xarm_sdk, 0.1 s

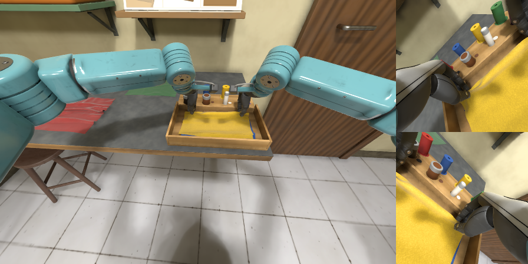R 677 -128 38, -2 0 -100, 100 1 -2, 0, tips 15 40 124, 21 54 125, 4 52 123. L 676 59 39, -2 0 -100, -100 0 2, 0, tips 16 -40 124, 21 -54 125, 4 -52 124. Base. Head 4 46. Camera 259 6 353, 69 5 -72, 7 -100 0
right.set_servo_cartesian([676.7, -128.3, 37.7, -179.1, 0.1, 90.3])
right.set_gripper_position(0)
right.move_thumb(14.8, 40.3, 123.7)
right.move_index(21.1, 53.7, 124.7)
right.move_middle(4.1, 52.3, 123.3)
left.set_servo_cartesian([675.6, 58.6, 38.9, 179.1, 0.1, -89.7])
left.set_gripper_position(0)
left.move_thumb(15.8, -39.9, 124.0)
left.move_index(20.8, -53.7, 124.9)
left.move_middle(4.4, -51.9, 123.5)
base.move(0.0, 0.0, 0.0)
head.move(4.1, 46.1)

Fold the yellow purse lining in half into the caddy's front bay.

right.set_servo_cartesian([676.7, -128.3, 34.7, -179.1, 0.1, 90.3])
right.move_thumb(15.5, 41.7, 123.2)
right.move_index(21.0, 52.1, 124.1)
right.move_middle(4.1, 52.1, 123.2)
left.set_servo_cartesian([676.6, 58.6, 35.9, 179.0, 0.1, -89.7])
left.move_thumb(16.6, -40.9, 123.7)
left.move_index(21.4, -52.3, 124.4)
left.move_middle(4.4, -51.8, 123.4)
base.move(0.1, 0.3, 0.0)
head.move(4.0, 46.1)
